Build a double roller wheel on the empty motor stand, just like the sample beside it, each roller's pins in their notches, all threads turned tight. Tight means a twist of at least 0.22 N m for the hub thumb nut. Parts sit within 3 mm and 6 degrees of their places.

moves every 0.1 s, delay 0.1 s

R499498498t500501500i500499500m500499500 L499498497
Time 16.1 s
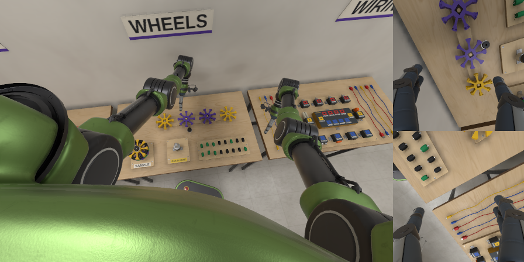C566 R605705358500600500527500596126t500425646i512574647m488574647e581619298 L479705396500600500473500404126t500575645i512426647m488426647e466613336

R497503498501496500500t500509500i500491500m500491500 L493502498502499499500
R493509498503491500500t500512500i500488500m500488500 L483508500506496499500
R488518497506483500500t500511499i500489499m500489499 L468516499510493498500
R484523497508477499500t500510499i500490499m500490499 L455521497515489497500
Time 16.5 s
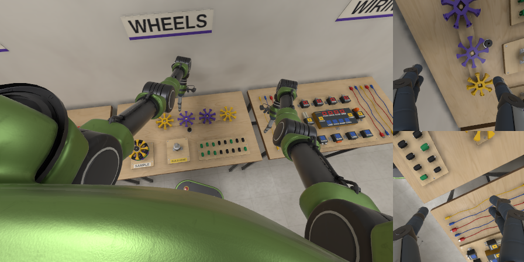C566 R604708358500600502521498598111t500435646i512563647m488563647e580620298 L476707397501600504475504403126t500575645i512426647m488426647e464616334

R481526495508472499500t500502500i500499500m500499500 L446520491518487497500
R480526494507470499500t500513501i500491501m500491501 L442514482520486498500
R481526492506468499500t500503500i500498500m500498500 L441506474521486499500
R482526490505467499500t500513501i500489501m500489501 L443496465521486499500
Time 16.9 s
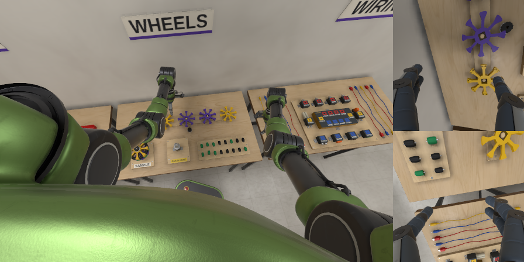C566 R598717357498599510488489599093t500445646i512555647m488555647e574629291 L458714394502597525491525404126t500575645i512426647m488426647e454635316

R482525487504466499500t500499500i500501500m500501500 L447487459520486500500
R482523485502465498500t500498499i500501499m500501499 L454478455519487500500
R483521483501465497500t500495499 L462474456517489501500
R485519481500465497500 L472475463513491501500
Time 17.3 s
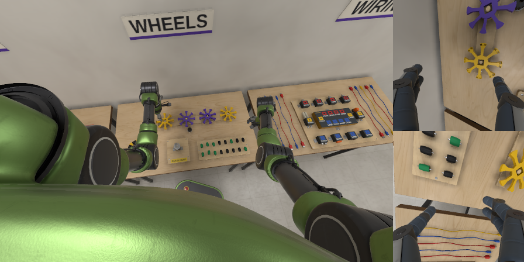C566 R592726353495599513448486585090t500447646i512553647m488553647e568637283 L440709381497588547506547412126t500575645i512426647m488426647e448650287

R486517479499465496500 L482481473509494501500
R488515478497465495500 L491489486505496501500
R489514477496465495500
R491512476495466495500
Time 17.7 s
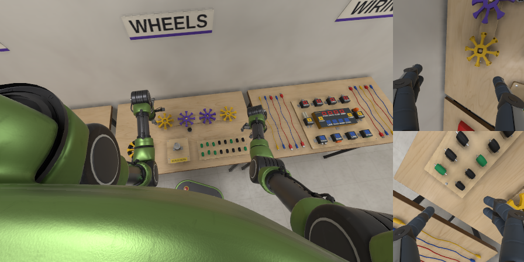C566 R587732347495600508417491555092t500445645i512554646m488554646e563643274 L433703373492583556512556418126t500575645i512426647m488426647e448653271

R492510477495469494500
R495506481496475495500 L500499499
R497503485497483496500
R499501491498491498500
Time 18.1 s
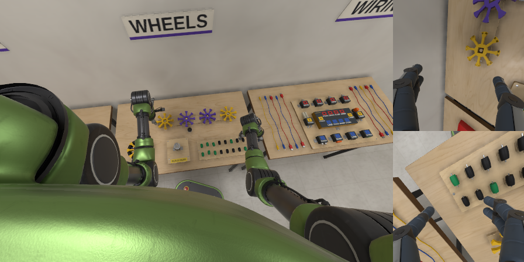C566 R584735339499600501403499523092t500445645i512554646m488554646e559648263 L433703373492583556512556418126t500575645i512426647m488426647e448653271

hold
hold
hold
hold
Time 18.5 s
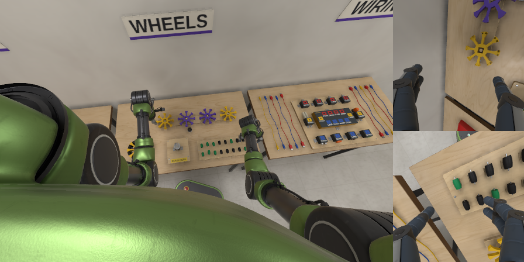C566 R584736338500600500402500518092t500445645i512554646m488554646e558648261 L433703373492583556512556418126t500575645i512426647m488426647e448653271

hold
hold
R500499498 L500499497
R500499498
hold
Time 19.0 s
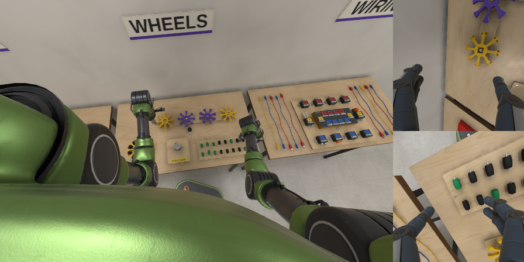C566 R584735338500600500402500518092t500445645i512554646m488554646e558648261 L433703373492583556512556418126t500575645i512426647m488426647e448653271

hold
hold
B502500505
B505499516
L500499499 B510498531
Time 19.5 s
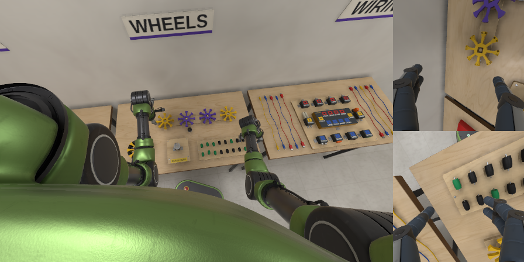C566 R584735338500600500402500518092t500445645i512554646m488554646e558649261 L433703373492583556512556418126t500575645i512426647m488426647e448653271

B515497546
B519497557
B522496566
B524496571
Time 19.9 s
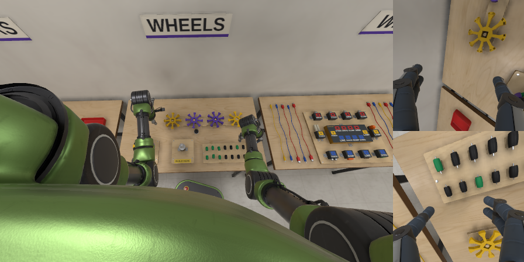C566 R584735338500600500402500518092t500445645i512554646m488554646e558648262 L433703373492583556512556418126t500575645i512426647m488426647e448653272

B524496574
B523497573
B522497568
B520497560
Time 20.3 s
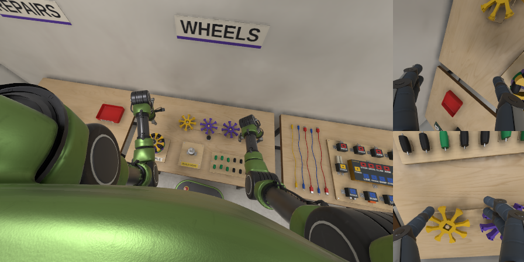C566 R584736337500600499402500518092t500445645i512554646m488554646e558648260 L433703372492583555512556418126t500575645i512426647m488426647e447653270

B516497550
B512498538
B507499523
hold
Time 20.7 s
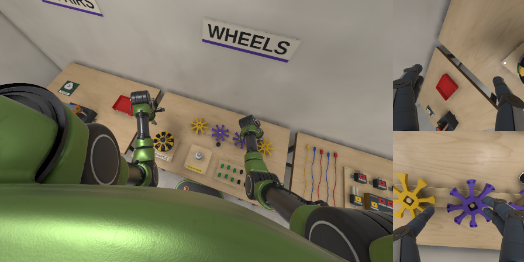C566 R584736337500600499402501518092t500445645i512554646m488554646e558648260 L433703372492583555512556418126t500575645i512426647m488426647e448653269

hold
hold
hold
hold
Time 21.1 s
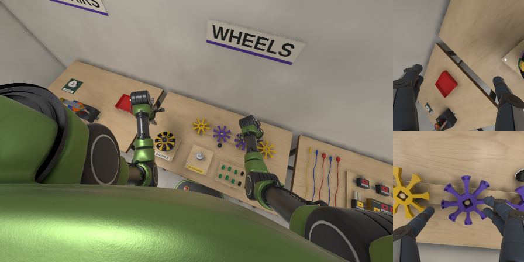C566 R584735337500600500402500518092t500445645i512554646m488554646e558649260 L433703372492583556512556418126t500575645i512426647m488426647e448653270

R501508504
R501515506
R501519505
R500517502
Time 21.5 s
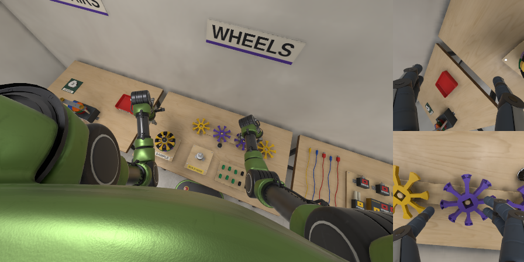C566 R584738339500600499402500518092t500445645i512554646m488554646e559648263 L433703373492583555512556418126t500575645i512426647m488426647e448653270

R500515499
R500512499501499500500 L500499498
R500508499
hold
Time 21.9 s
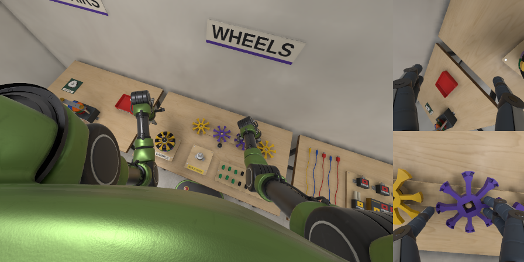C566 R584744339500600500402500518092t500445645i512554646m488554646e559646267 L433703372492583556512556418126t500575645i512426647m488426647e448653270

Rm500500501
Ri500500501
Rm500499501
Rt500504500i500494500m500496500
Rt500505500i500495500
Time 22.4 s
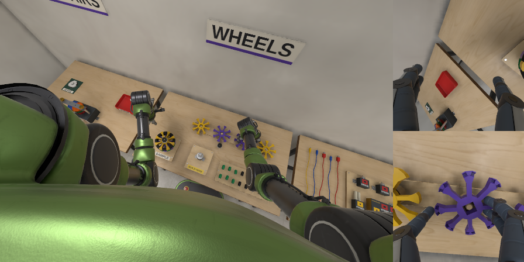C566 R584745340500600500401500517092t500445645i512554647m488554647e559646268 L433703372492583556512556418126t500575645i512426647m488426647e448653270

Rt500505500i500495500m500496500
Rt500499500i500495500m500496500
Ri500495500m500495500
Ri500495500
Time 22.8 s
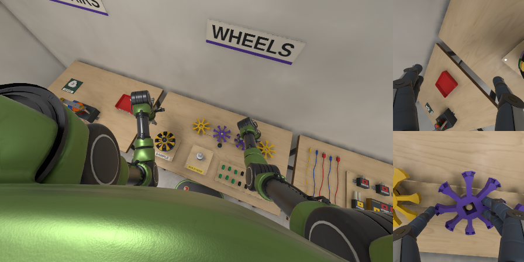C566 R584745339500600500401500517085t500448645i512549647m488550647e559646268 L433703372492583556512556418126t500575645i512426647m488426647e448653270

Ri500495500m500495500
Ri500499500m500495500
Rm500495500
Rm500500499
Rt500507501i500496500m500497500
Rt500512501i500491500m500493500
R500498499t500516500i500488500m500489500
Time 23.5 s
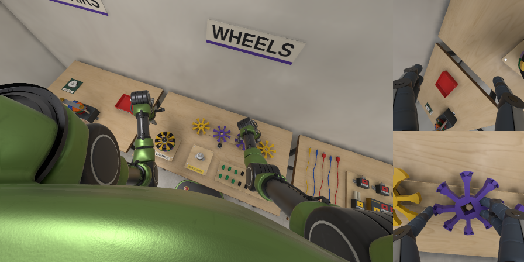C566 R584745339500600500401500517082t500447646i512546647m488546646e559646268 L433703372492583556512556418126t500575645i512426647m488426647e448653270

R499488499t500514500m500488500
R495478498500498500500i500488499
R480470493500493500500
R462469487500486501500m500488499
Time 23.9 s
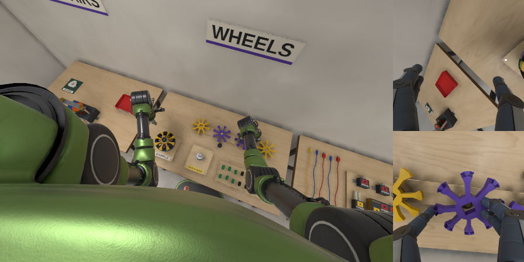C566 R583740339501600500401501516080t500448646i512546647m488545647e559647265 L433703372492583555512556418126t500575645i512426647m488426647e448653270

R448472482500481501500
R441475480500478500500
R439477480500478500500
R438478481500477500500
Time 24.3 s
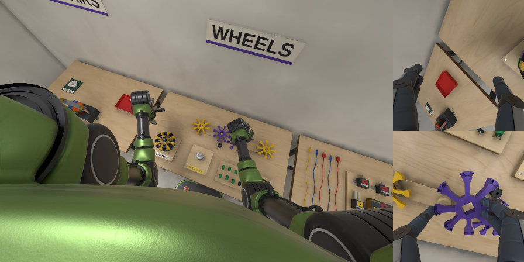C566 R566730334501600500400501493080t500448646i512545647m488545647e555651251 L433703372492583556512556418126t500575645i512426647m488426647e448653270

R438478481500477501500
R438478481499477501500
R438479480499477501500
R437481480500477501500
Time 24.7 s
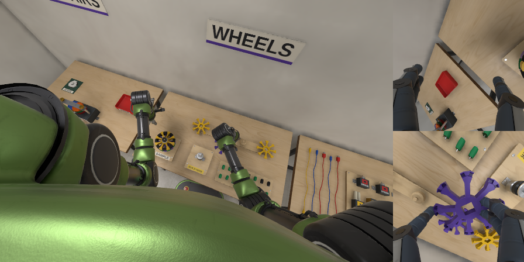C566 R544723328501600500406501466080t500448646i512545647m488545647e553653241 L433703373492583556512556418126t500575645i512426647m488426647e448653270

R437484480500477501500
R436488480500477501500
R439497481499477501500
R444506482500479501500
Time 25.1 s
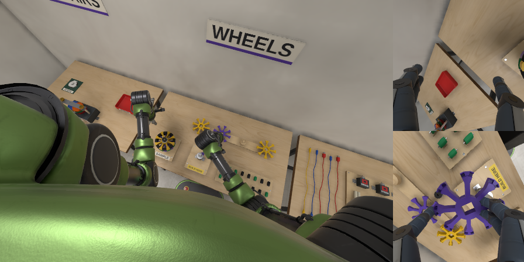C566 R521717321501600500419501441080t500448646i512545647m488545647e552653237 L433703373492583556512556418126t500575645i512426647m488426647e448653271

R461515488500486501500
R479520493500492501500
R493516497
hold
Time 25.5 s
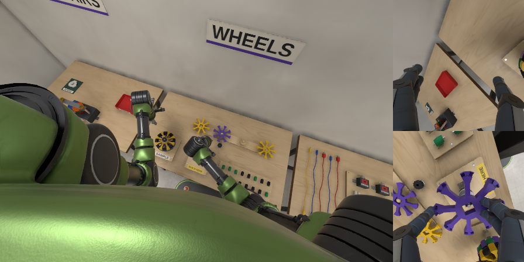C566 R509723317500600500430500428080t500448646i512545647m488545647e550653238 L433703373492583555512556418126t500575645i512426647m488426647e448653271

hold
hold
R501500499
R500501499
R499502499
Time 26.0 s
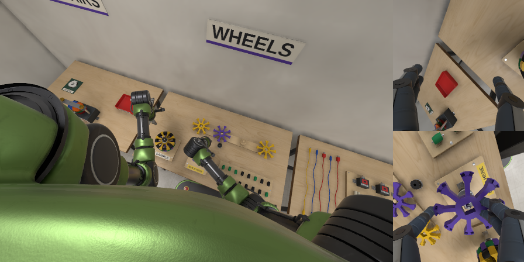C566 R508724317500600500430500428080t500448646i512545647m488545647e550653238 L433703373492583556512556418126t500575645i512426647m488426647e448653271

R499503499
R500505499
R500506499
R500506499
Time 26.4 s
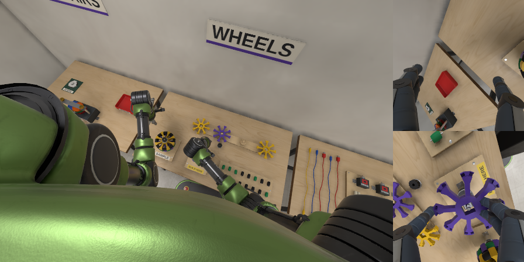C566 R508725317500600500430500428080t500448646i512545647m488545647e550653239 L433703373492583555512556418126t500575645i512426647m488426647e448653271

R500506499
R501507498
R501507499
R500506499
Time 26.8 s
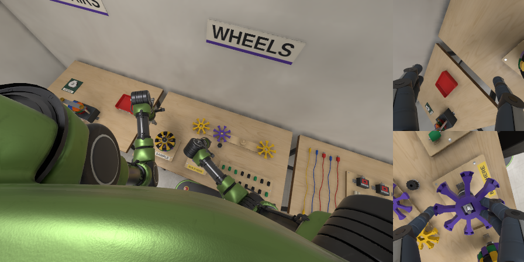C566 R508728317500600500430500428080t500448646i512545646m488545647e549653239 L433703373492583556512556418126t500575645i512426647m488426647e448653271

R500506499
R500506499
R501506499
R501506499
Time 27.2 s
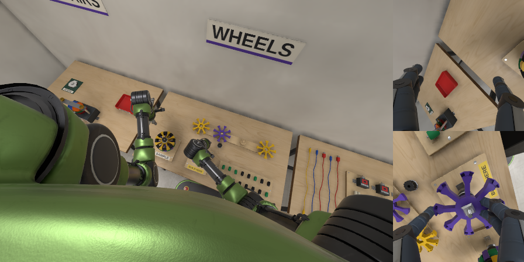C566 R508730317500600500430500428080t500448646i512545646m488545647e549653240 L433703373492583556512556418126t500575645i512426647m488426647e448653271

R501507499
R500507499
R500506499
R500506499
